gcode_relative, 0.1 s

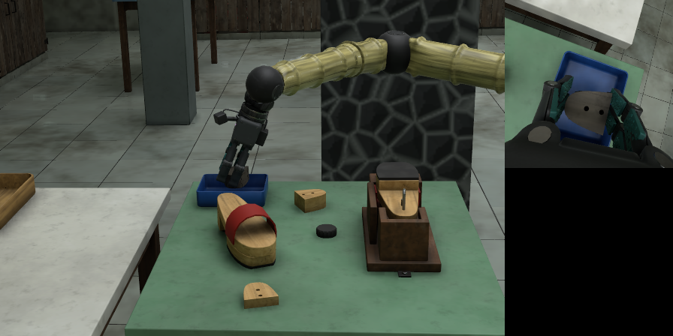R 930 -237 65, 38 -5 -92, -9 -100 2, 63. Camera 930 1662 704, -3 -95 -31, -100 4 -3

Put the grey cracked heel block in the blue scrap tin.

G91 G1 X-0.3 Y-0.1 Z-9.2 A0.0 B0.0 C0.0 S53.5
